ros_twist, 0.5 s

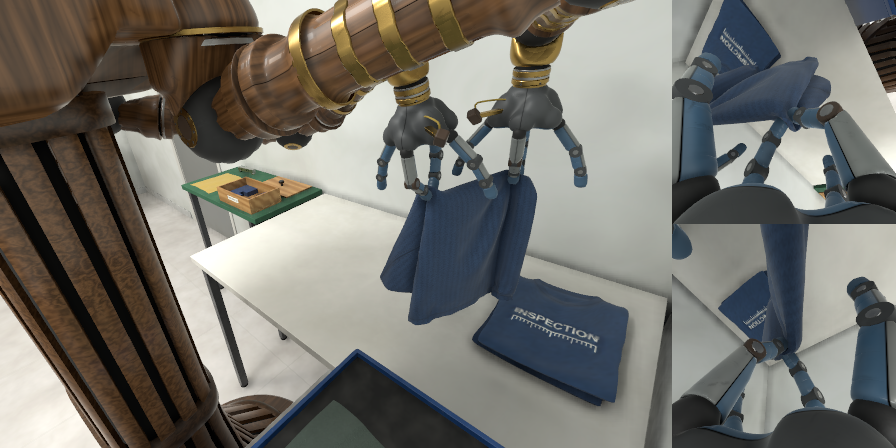R 540 -561 428, 10 1 -99, 99 12 10, 0, tips 0 -5 179, 115 0 177, -6 14 178, -115 0 177. L 398 -437 430, 23 -12 -97, -97 0 -23, 1, tips 0 19 178, 115 0 177, 3 -1 175, -116 0 177. Base. Camera -207 -686 694, 68 57 -47, 61 -79 -8

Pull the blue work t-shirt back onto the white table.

right_twist: {linear: {x: -0.006, y: 0.125, z: -0.009}, angular: {x: -0.02, y: 0.05, z: 0.51}}
right_gripper: {position: 0.000}
right_thumb: {thumb_x: 0.000, thumb_y: 0.000, thumb_z: 0.000}
right_index: {index_x: 0.000, index_y: 0.000, index_z: 0.000}
right_middle: {middle_x: 0.000, middle_y: 0.000, middle_z: 0.000}
right_ring: {ring_x: 0.000, ring_y: 0.000, ring_z: 0.000}
left_twist: {linear: {x: -0.059, y: 0.047, z: -0.009}, angular: {x: -0.02, y: 0.15, z: 0.49}}
left_gripper: {position: 0.000}
left_thumb: {thumb_x: 0.000, thumb_y: 0.000, thumb_z: 0.000}
left_index: {index_x: 0.000, index_y: 0.000, index_z: 0.000}
left_middle: {middle_x: 0.000, middle_y: 0.000, middle_z: 0.000}
left_ring: {ring_x: 0.000, ring_y: 0.000, ring_z: 0.000}
cmd_vel: {linear: {x: 0.000, y: 0.000}, angular: {z: 0.000}}
